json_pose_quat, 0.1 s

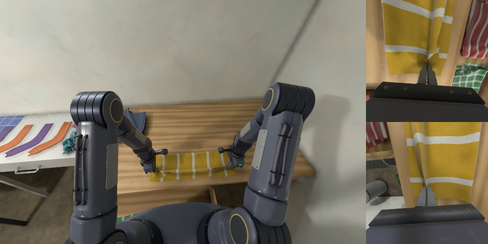R 374 -305 824, -12 7 -99, 99 0 -12, 2. L 389 115 824, -12 -11 -99, -99 0 12, 2. Base. Head -6 49. Camera 67 -8 1596, 65 -6 -76, -10 -100 0
{"right": {"position": [0.374, -0.305, 0.824], "rotation": [0.067, -0.706, -0.705, 0.018], "gripper": 0.002}, "left": {"position": [0.389, 0.115, 0.824], "rotation": [0.081, 0.707, -0.703, -0.005], "gripper": 0.002}, "base": [0.000, 0.000, 0.000], "head": [-0.098, 0.851]}

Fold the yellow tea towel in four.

{"right": {"position": [0.374, -0.306, 0.822], "rotation": [0.050, -0.706, -0.706, -0.002], "gripper": 0.001}, "left": {"position": [0.389, 0.114, 0.822], "rotation": [0.062, 0.707, -0.704, 0.012], "gripper": 0.000}}
